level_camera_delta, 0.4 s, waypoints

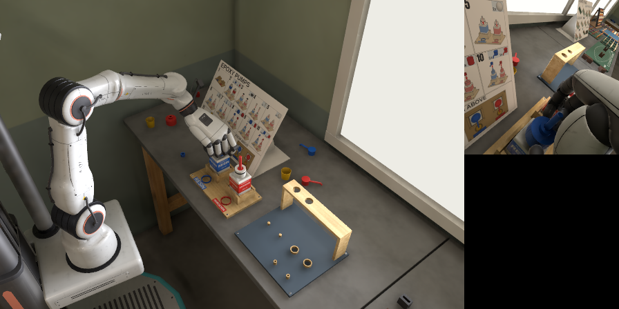R -54 993 1089, 11 99 10, 81 -3 -59, 30, tips 23 31 157, 23 102 158, 9 62 105, -14 57 94, -30 55 85. Base. Camera 1942, -1 68 73, 100 1 0

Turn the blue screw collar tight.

R498499500501458499501t500499500i500500500m500500500r500500499l501500499 B500500500
